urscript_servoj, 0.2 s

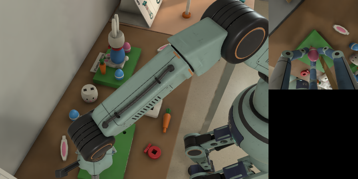R joints -25 32 78 -18 62 123, 528 198 73, 8 -18 -98, 0 -98 18, 27, tips 0 -22 146, 18 11 146, -19 11 146. Torso joints 180. Base. Camera 434 507 807, -3 -61 -79, -100 5 0
servoj([-0.4410, 0.5632, 1.3553, -0.3169, 1.0813, 2.1539])
rq_move(206)
set_thumb([0.000, -0.022, 0.146])
set_index([0.018, 0.011, 0.146])
set_middle([-0.019, 0.011, 0.146])
set_torso([0.180])
set_base([0.000, 0.000, 0.0000])

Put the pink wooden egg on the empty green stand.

servoj([-0.4308, 0.5760, 1.3399, -0.2911, 1.0850, 2.1368])
rq_move(232)
set_thumb([0.000, -0.010, 0.141])
set_index([0.005, 0.002, 0.139])
set_middle([-0.005, 0.002, 0.138])
set_base([0.000, 0.000, -0.0002])
